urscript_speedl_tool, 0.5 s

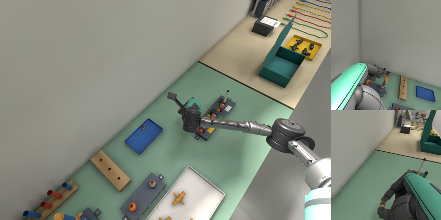R 46 690 480, -40 85 35, 66 0 75, 2, tips 15 33 124, 16 57 126, 7 45 65, -10 41 57, -22 41 52. L -218 334 -77, 32 68 66, 95 -22 -23, 96, tips 15 12 123, 21 -106 124, 4 -106 125, -13 -107 122, -28 -104 102. Base. Camera 832, -3 82 57, 100 4 0

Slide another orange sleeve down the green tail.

speedl(in_tool([-0.068, 0.154, -0.110, 0.05, 0.00, -0.07]), a=5) # right
rq_move(255) # right
set_thumb([0.000, 0.000, 0.000]) # right
set_index([0.000, 0.000, 0.000]) # right
set_middle([0.000, 0.000, 0.000]) # right
set_ring([0.000, 0.000, 0.000]) # right
set_little([0.000, 0.000, 0.000]) # right
speedl(in_tool([0.000, 0.000, 0.000, 0.00, 0.00, 0.00]), a=5) # left
rq_move(0) # left
set_thumb([0.000, 0.000, 0.000]) # left
set_index([0.000, 0.000, 0.000]) # left
set_middle([0.000, 0.000, 0.000]) # left
set_ring([0.000, 0.000, 0.000]) # left
set_little([0.000, 0.000, 0.000]) # left
set_base([0.000, 0.000, 0.000])
